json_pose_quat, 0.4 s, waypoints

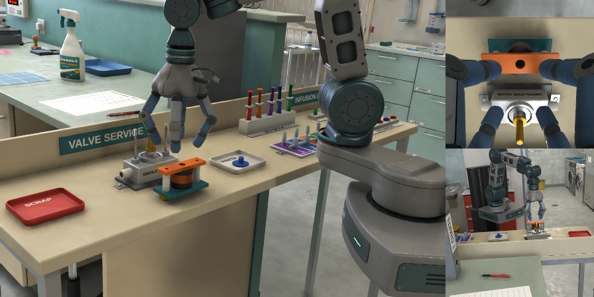R 519 -111 123, 0 0 -100, 100 1 0, 65, tips 0 -41 158, 43 0 157, 0 43 157, -43 0 157. Base. Camera 437 852 439, -1 -94 -33, -100 -1 6
{"arm": {"position": [0.519, -0.111, 0.123], "rotation": [0.001, 0.705, 0.709, 0.001], "gripper": 0.065, "thumb": [0.000, -0.041, 0.158], "index": [0.043, 0.000, 0.157], "middle": [0.000, 0.043, 0.157], "ring": [-0.043, 0.000, 0.157]}, "base": [0.000, 0.000, 0.000]}

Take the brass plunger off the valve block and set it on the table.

{"arm": {"position": [0.569, -0.161, 0.153], "rotation": [0.000, 0.705, 0.709, -0.001], "gripper": 0.031, "thumb": [0.000, -0.024, 0.158], "index": [0.026, 0.000, 0.157], "middle": [0.000, 0.024, 0.157], "ring": [-0.025, 0.000, 0.157]}}
